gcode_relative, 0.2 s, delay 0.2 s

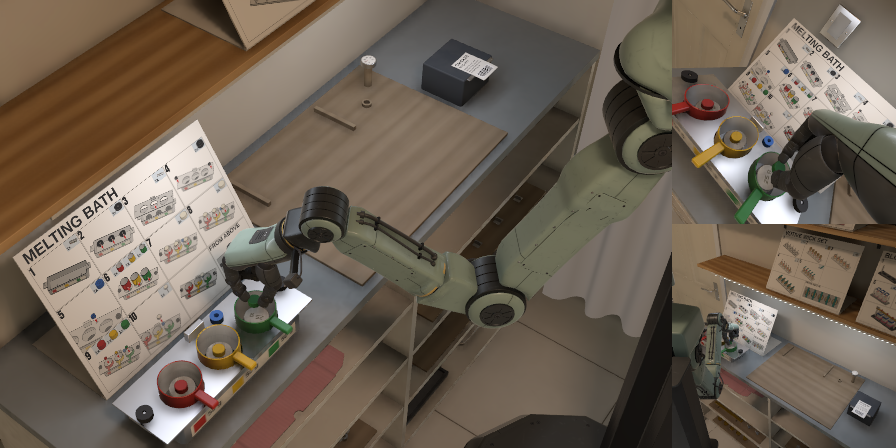R 665 10 112, 0 0 -100, 94 -34 0, 5, tips 20 39 148, 21 73 151, 8 54 76, -13 52 67. Base. Camera 479 1081 1422, 3 -69 -72, -100 -4 0

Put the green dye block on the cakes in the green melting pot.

G91 G1 X0.5 Y-0.1 Z-6.1 A0.0 B0.0 C0.0 S0.0
